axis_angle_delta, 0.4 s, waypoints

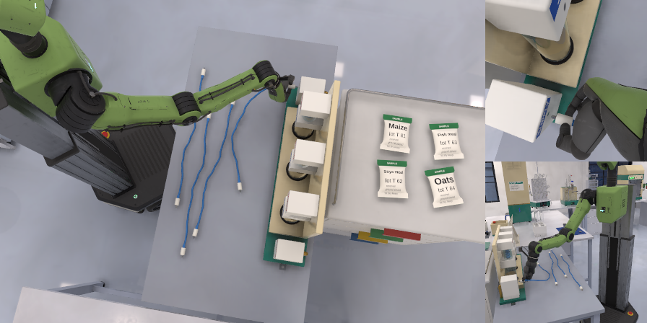R 712 -243 100, 76 26 -59, -41 -52 -75, 4, tips 18 33 107, 19 57 108, 6 45 63, -10 43 55. Base. Camera 262 -705 1533, 10 20 -97, 87 -48 -1

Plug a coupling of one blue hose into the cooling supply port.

position: 1.0 -0.9 0.0; rotation: -0.35 -0.60 -0.72 0.5; gripper: 0.0; thumb: 0.2 1.0 -0.5; index: 0.3 -1.2 -0.7; middle: 0.0 0.0 0.0; ring: 0.0 0.0 0.0
base: 0.0 0.0 0.0
